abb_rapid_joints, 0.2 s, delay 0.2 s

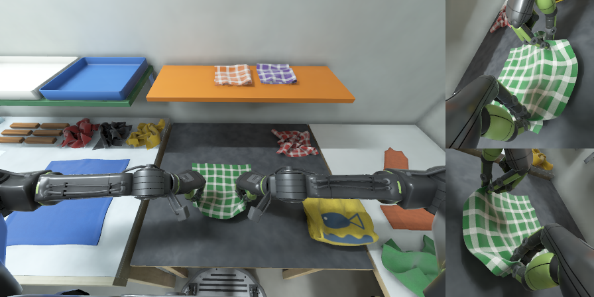R joints 68 47 -99 128 34 -55 52, 363 -69 60, 0 -1 -100, 72 70 0, 0, tips 16 41 123, 23 54 125, 6 51 124, -10 43 56, -22 42 51. L joints 65 52 -95 130 36 -53 46, 361 95 61, 0 1 -100, -71 70 1, 0, tips 15 -35 126, 23 -47 125, 8 -48 126, -10 -42 56, -22 -42 51. Torso joints 464. Base. Camera 101 2 610, 66 1 -75, 2 -100 0
T_ROB_R: MoveAbsJ [68.2,46.6,-98.9,128.3,33.6,-54.9,52.1], vmax, fine, tool0;
T_ROB_R: g_MoveTo 0.0;
T_ROB_R: Set_thumb [16.1,41.2,122.9];
T_ROB_R: Set_index [23.1,54.0,125.0];
T_ROB_R: Set_middle [5.7,51.3,124.1];
T_ROB_R: Set_ring [-9.9,42.8,56.3];
T_ROB_R: Set_little [-22.0,42.0,51.4];
T_ROB_L: MoveAbsJ [65.3,52.2,-95.4,129.5,36.0,-53.1,46.2], vmax, fine, tool0;
T_ROB_L: g_MoveTo 0.0;
T_ROB_L: Set_thumb [14.6,-35.1,125.7];
T_ROB_L: Set_index [23.0,-46.9,124.5];
T_ROB_L: Set_middle [7.9,-48.4,126.1];
T_ROB_L: Set_ring [-10.4,-42.5,55.9];
T_ROB_L: Set_little [-21.8,-41.6,51.1];
Set_torso [464.4];
Set_base [0.0,0.0,0.0];

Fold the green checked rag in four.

T_ROB_R: MoveAbsJ [68.7,46.7,-98.6,128.7,34.5,-55.4,51.9], vmax, fine, tool0;
T_ROB_R: g_MoveTo 0.2;
T_ROB_R: Set_thumb [17.0,55.1,117.7];
T_ROB_R: Set_index [21.0,45.0,121.5];
T_ROB_R: Set_middle [5.2,44.7,120.6];
T_ROB_R: Set_little [-21.7,41.8,51.6];
T_ROB_L: MoveAbsJ [65.9,52.3,-95.0,129.9,37.1,-53.6,45.9], vmax, fine, tool0;
T_ROB_L: Set_thumb [17.0,-60.6,115.7];
T_ROB_L: Set_index [20.1,-37.5,120.4];
T_ROB_L: Set_middle [5.1,-37.7,119.6];
T_ROB_L: Set_ring [-10.6,-42.8,55.8];
T_ROB_L: Set_little [-21.4,-41.6,51.1];
